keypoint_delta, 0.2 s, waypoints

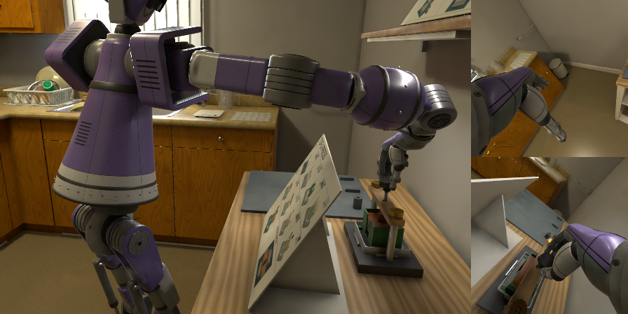R 371 305 835, -3 100 2, 3 -2 100, 29, tips 15 25 124, 24 69 125, 6 68 125, -10 43 56. L -182 234 1522, 0 100 0, -62 0 -79, 96, tips 15 12 123, 21 -106 124, 4 -106 125, -13 -107 122. Base. Camera 1356, 0 29 96, 100 -2 0

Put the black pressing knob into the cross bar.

R500506500500500515500500485t503521494i499489497m500492497r499500501 L500500500 B500500500
